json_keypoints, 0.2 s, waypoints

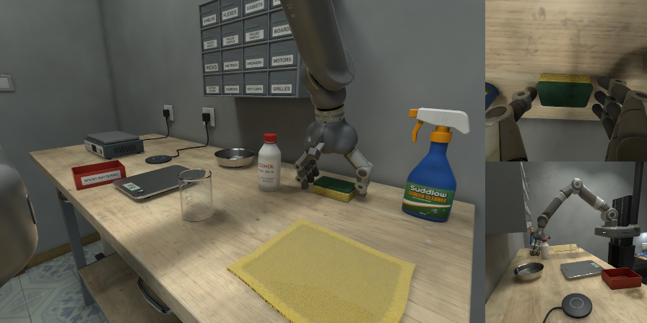R 736 -77 916, 32 0 -95, 0 100 0, 109, tips 0 -67 176, 30 66 178, 0 65 178, -30 66 178. Camera 151 -307 1147, 70 65 -29, 68 -73 -1
{"arm": {"points": [697.4, -77.3, 1029.1, 736.3, -141.9, 915.5, 736.2, -12.4, 915.7], "thumb": [0.0, -67.5, 176.1], "index": [30.3, 65.8, 178.4], "middle": [0.0, 65.3, 178.2], "ring": [-30.3, 65.6, 178.0]}}

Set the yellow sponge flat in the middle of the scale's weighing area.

{"arm": {"points": [697.4, -77.1, 1029.3, 736.3, -134.8, 915.6, 736.2, -19.0, 915.8], "thumb": [0.0, -58.0, 176.1], "index": [30.3, 56.8, 178.4], "middle": [0.0, 55.8, 178.2], "ring": [-30.3, 55.6, 177.9]}}
